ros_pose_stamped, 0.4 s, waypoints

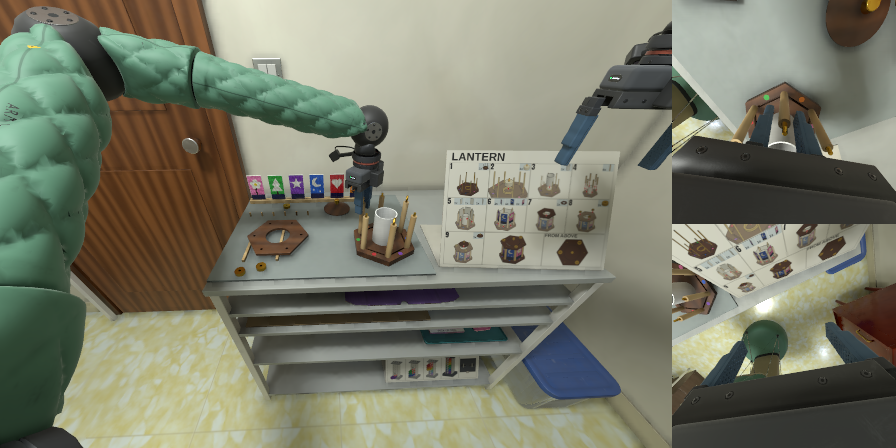R 561 -356 321, 0 0 -100, 0 -100 0, 110. L 686 27 119, 0 0 -100, 88 -47 0, 28. Base. Camera 147 11 446, 80 13 -59, 16 -99 0
right_pose: {position: {x: 0.5611, y: -0.3557, z: 0.3206}, orientation: {x: 1.000, y: 0.000, z: -0.001, w: 0.000}}
right_gripper: {position: 0.1100}
left_pose: {position: {x: 0.6860, y: 0.0271, z: 0.1189}, orientation: {x: 0.859, y: 0.513, z: 0.000, w: 0.000}}
left_gripper: {position: 0.0284}
base: {forward: 0.0000, left: 0.0000, turn_left: 0.000}

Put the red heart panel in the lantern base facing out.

right_pose: {position: {x: 0.5613, y: -0.3558, z: 0.3204}, orientation: {x: 1.000, y: 0.000, z: -0.001, w: 0.000}}
left_pose: {position: {x: 0.6860, y: 0.0270, z: 0.1316}, orientation: {x: 0.859, y: 0.513, z: 0.000, w: 0.000}}
